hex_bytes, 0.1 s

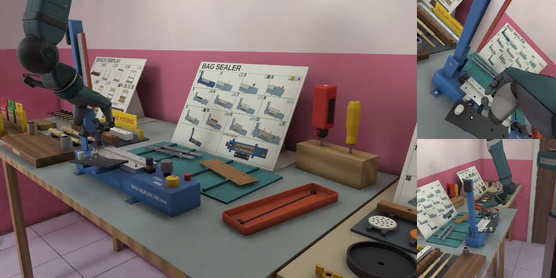R -269 223 840, 1 100 7, 65 -6 75, 1, tips 18 35 106, 18 59 107, 6 43 74. Base. Camera 1138, 0 26 96, 100 1 0

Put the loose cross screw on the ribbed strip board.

80D7FB85A808804810F90800800800800800800800800800800800800
